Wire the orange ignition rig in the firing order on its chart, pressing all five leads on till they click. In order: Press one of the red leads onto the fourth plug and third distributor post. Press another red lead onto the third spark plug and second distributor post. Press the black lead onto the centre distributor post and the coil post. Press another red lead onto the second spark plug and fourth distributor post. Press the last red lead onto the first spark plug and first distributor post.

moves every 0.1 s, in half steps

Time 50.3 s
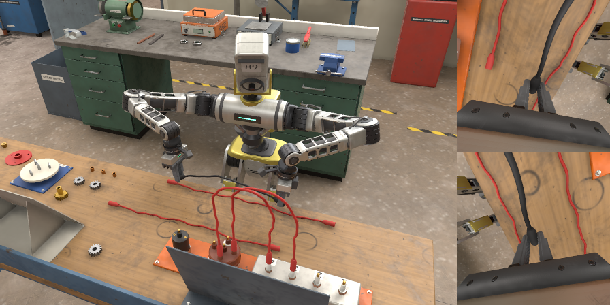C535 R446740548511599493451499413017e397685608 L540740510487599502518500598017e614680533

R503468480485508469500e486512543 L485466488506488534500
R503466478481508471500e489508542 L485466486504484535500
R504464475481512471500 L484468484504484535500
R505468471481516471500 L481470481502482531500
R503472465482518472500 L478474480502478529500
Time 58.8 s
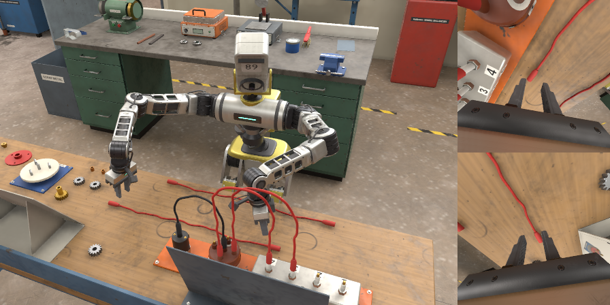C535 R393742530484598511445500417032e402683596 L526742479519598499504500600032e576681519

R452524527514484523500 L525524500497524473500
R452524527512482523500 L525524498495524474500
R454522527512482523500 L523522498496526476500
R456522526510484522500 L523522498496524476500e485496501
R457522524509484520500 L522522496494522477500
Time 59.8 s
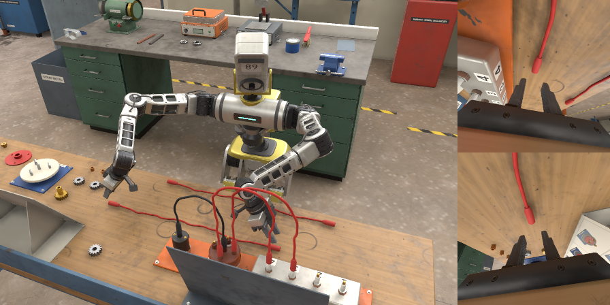C535 R376751539454587518464500407032e399686600 L534751478547587483535500594032e570682519

hold
R502522499 L502520499
R502544499 L502542499
R500552500 L501550497500502500500
R500546500e498526494 L499544498
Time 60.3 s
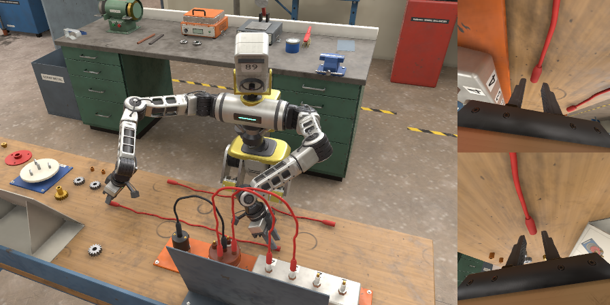C535 R376758539454587518464500407032e399689598 L535758478547587482536500593032e570685518

R500538500e499522496 L500538500
R500530500e500516494 L500530500
R502518499 L500518500
hold
hold
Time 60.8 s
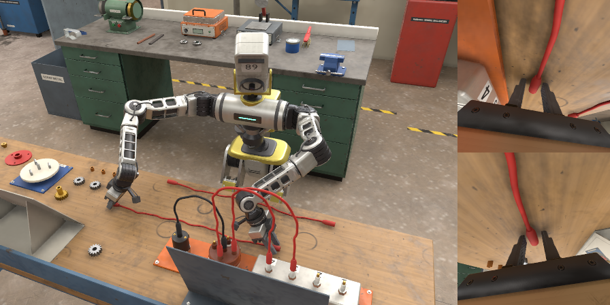C535 R376765539454587518464500407032e399692597 L535764478546587482536500593032e569689518

R500500500500500500468 L500500500500500500468
hold
hold
hold
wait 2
R500474500497500491500 L498474501503500509500
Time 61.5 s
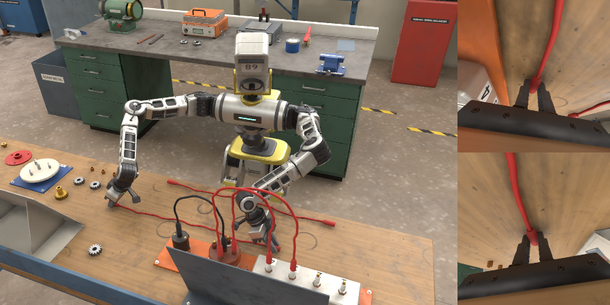C535 R376764539454587518464500407017e399692597 L535764478546587483536500593017e569689518

R504448499493502481500 L498450501507500521500
R511440496489502474500 L500440500510496528500
R514446493487504469500 L503446497513494530500
R519454487486506467500 L506456492513494531500
R522464484487506469500 L505464490512492534500
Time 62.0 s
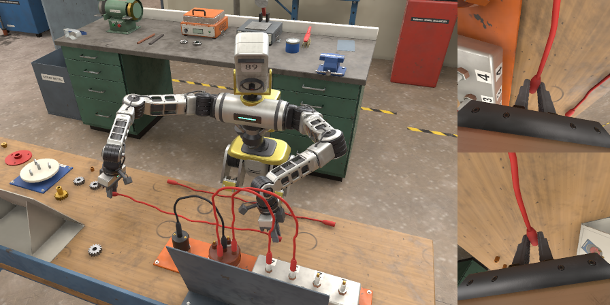C535 R380750537480598508461500408017e397689604 L535750477520598493532500595017e582684520

R524468483487506469500 L507468489510492535500
R524468483486506467500 L507468489510492535500
R522468484484506467500 L505466490510490535500
R522468484485506469500 L505468490509490533500
R523466481485506469500 L505468490509492533500
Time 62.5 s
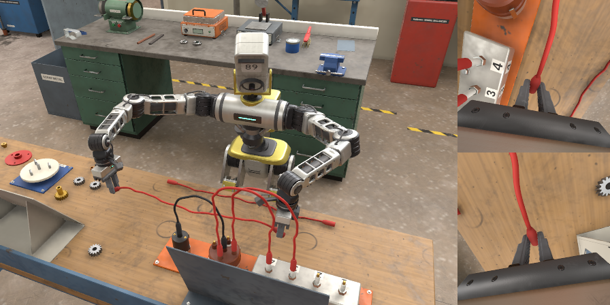C535 R385741533508600496456500410017e397689606 L537741474491600502524500597017e595685522

R525466481485508469500 L507466489508492535500
R527466480483508470500 L506466487508490533500
R530466477482508468500 L507466485508488533500
R539468471483512470500 L507468483505486532500e530506513
R547470466482514472500 L510472481504484530500
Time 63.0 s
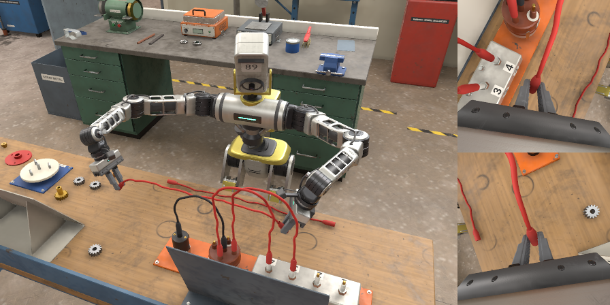C535 R395731525537590477447500415017e396690606 L539731470456590505512500599017e604688525

R554472460482516474500 L512472479502480531500
R557476457483516476500 L510476475502478529500
R557478457484516478500 L510478475501478527500
R554480460484516480500e498502507 L512478473499476528500
R552480462483516483500e498498511 L513478472499476526500
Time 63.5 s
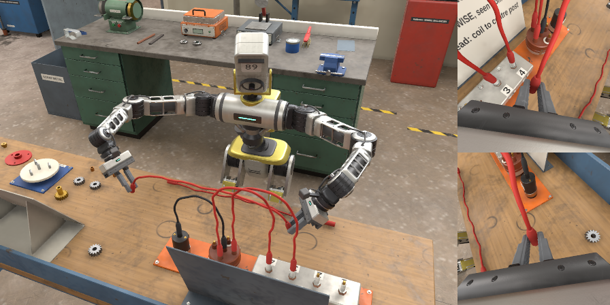C535 R409725515549577459436500423017e395692608 L542725464436576495493500600017e612692529

R552480460483516483500e498506511 L513478472497476527500
R559478456483518481500e498508501 L515478471495474527500
R569478448481520481500 L518480468494474525500
R578482445479520484500 L525486463495474521500
R584486443483518487500 L530492458494474519500
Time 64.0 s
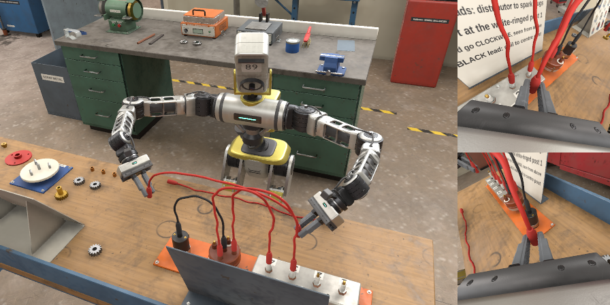C535 R427720502551560438423500436017e395693608 L547720455423559475469500595017e619695534

R586492442488516489500 L533500456495476515500
R588498443491514493500e519480453 L534506458497478510500
R589502445492512496500 L525504468498484505500
R588504448496510499500 L515504482498492501500
R588508448497510499500 L506502492500496500500
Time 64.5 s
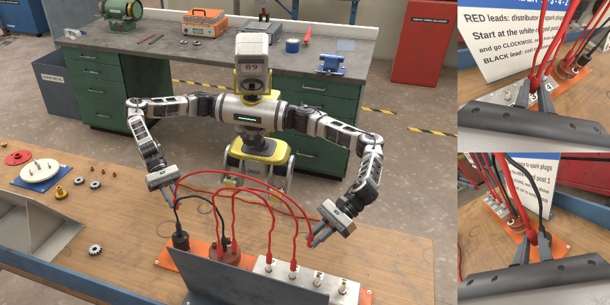C535 R454720485545552427415500447017e402688594 L554720445424552460453500588017e621698535

R588508448499510498500 L501502497
R588508448499510498500e567444432 L505502496500498500500
R585508447498512501500e580438433 L510506486498494501500
R577508441498512501500e589452433 L524514455499484503500
R564510435499512498500e582484437 L534522429499476503500
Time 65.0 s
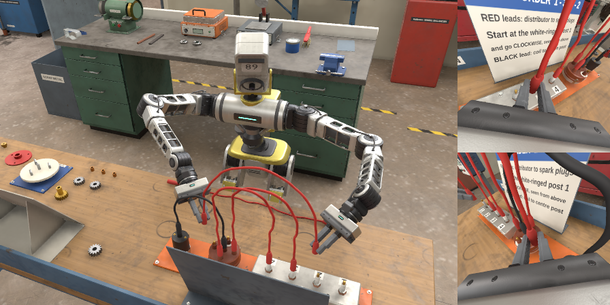C535 R476722471539551423411499455017e421674575 L557722440427551455447500585017e619698534

R538510440499510498500e554516453 L523522433498478501500
R514508455499508498500e531526468 L505514449498486501500
R500502477 L498504475
R499500492 L497500492500498500500
hold
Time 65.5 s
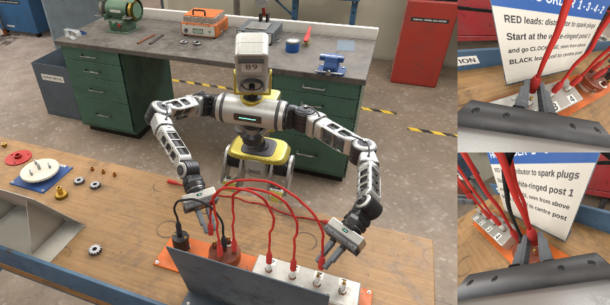C535 R481724461535550421408500460017e430678567 L560725429432550446438500578017e613700529

hold
hold
hold
hold
hold
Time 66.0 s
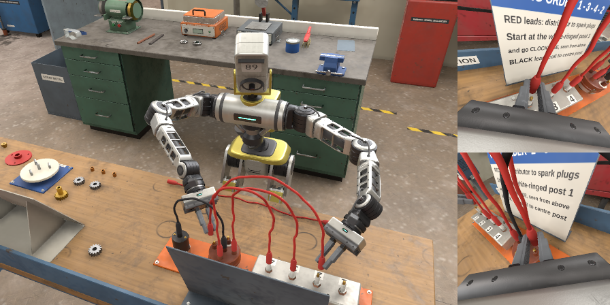C535 R481724461535550421408500460017e430678567 L560725429432550446438500578017e613700529

hold
hold
R505516502 L499516504
R512530504498500501500e504508494 L496530508
R514530504e500518494 L496532508499500503500
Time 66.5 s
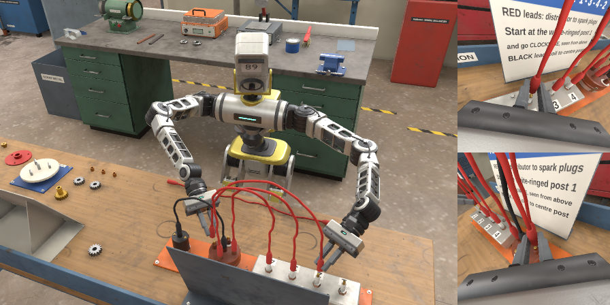C535 R482727462535550420408500460017e430679567 L560729430432550446438500578017e614701530

R508526504 L498526505
R503520501 L499520503
R503518501 L500516500
R502516499 L500516500
R500516500 L500516500
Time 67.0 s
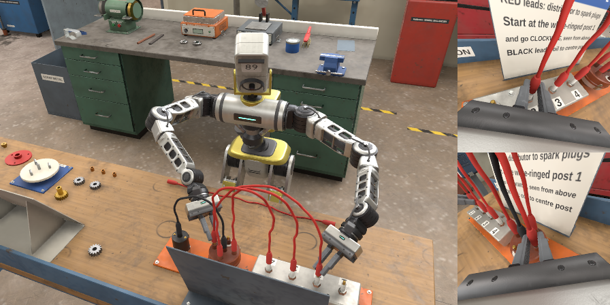C535 R483733462535550420408500460017e430683565 L559734431431549446438499578017e615704530

R498518501502500499500 L498518501501500497500
R497520499 L498524501502502495500
R495532498505502502500 L498536501504502494500
R495542498510502503500 L498546501508502493500
R493548498510502503500 L496554501510502492500
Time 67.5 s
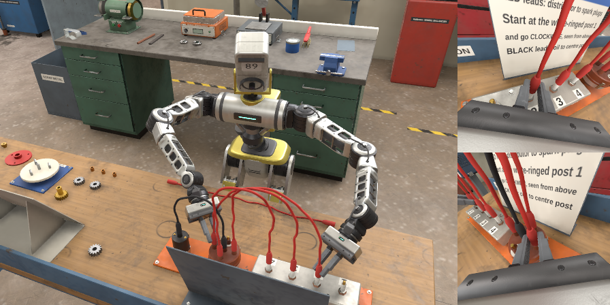C535 R483735462535549420408500460017e430686565 L559736431432549446438500578017e614705530

R492558496510504505500 L496566501511504490500
R492564496512504504500 L496574501
R490566497515504505500 L497580503512504487500
L496580501
L497574503515506488500
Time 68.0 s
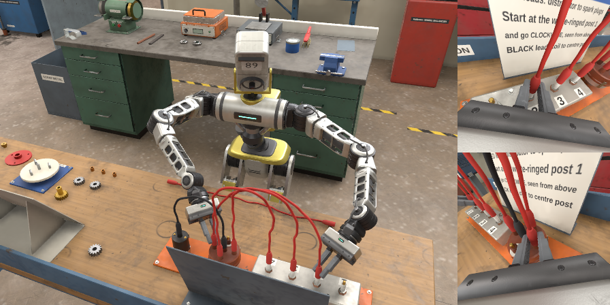C535 R483736462535549420408501460017e431687564 L559737431432548445438501578017e613706529

hold
L497574503514504486500
hold
hold
R493552498510502505500 L496556501512504492500
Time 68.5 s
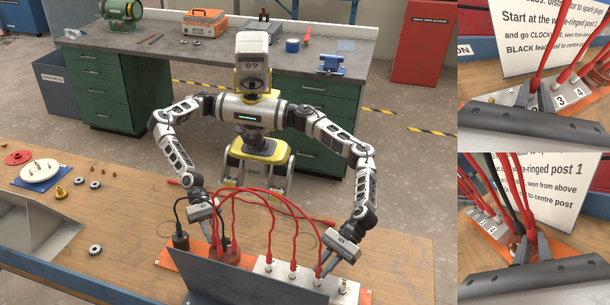C535 R483736462535549420408501461017e431687564 L559737431431548446438501579017e613706529

R496538499508500506500 L498538501509502495500e503492503
R498522501506500504500 L498522501505500496500
R498510501503500503510 L498510501503500497510
R498508501503500501507 L498506501504500499507
hold
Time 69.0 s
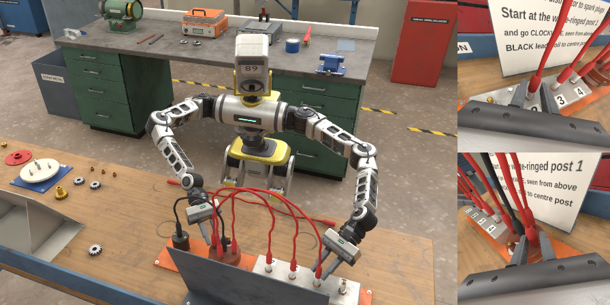C535 R483737462535550421408501460024e429688565 L559738431431549446438499579027e614705530

R501498502501500502500 L500498500
R499498504 L503498503
R491488522 L521488516
R480476545500500500508 L541476532499500498508
R473472562503498501500 L552470550504504494500
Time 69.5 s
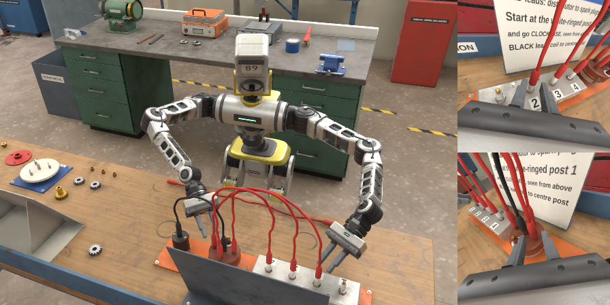C535 R480733469534550421408500460032e424686569 L565734436432550447438500579032e619703534

R470478572510494503500 L549476559509510488500
R469490575518490509500e466448548 L533490558512516481500
R469502575526488514500e470464542 L517504555517520475500
R470510572529484515500e471484538 L510510552518522472500
R472512571529482515500 L509510550516522473500
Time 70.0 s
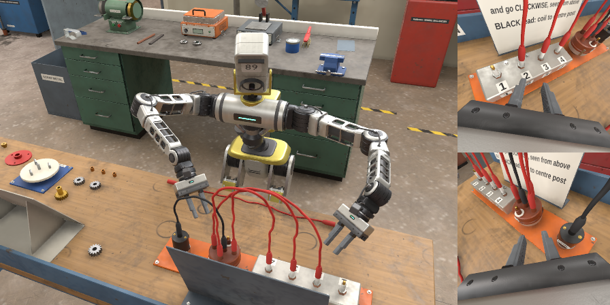C535 R471732489536568436413499450032e414677581 L572733451437570466452500588032e625697540

R473508573529482517500 L509508550513522472500
R470508572529484517500 L509508550513522472500
R470508572528484518500 L511508549513522470500
R470510570528484520500 L511506549511522471500
R470508570528484520500 L513506548508520469500
